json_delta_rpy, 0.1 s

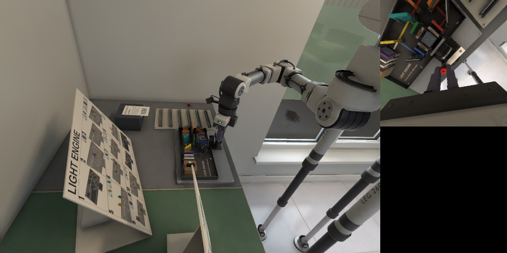R 568 -67 881, 0 0 -100, -37 -93 0, 14. Base. Camera 636 575 1389, 8 -80 -60, -98 -17 10

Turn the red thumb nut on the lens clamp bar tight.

{"arm": {"position": {"x": -0.4, "y": 0.1, "z": 0.0}, "rotation": {"roll": -0.3, "pitch": 0.2, "yaw": -6.5}, "grip": 0.00}}
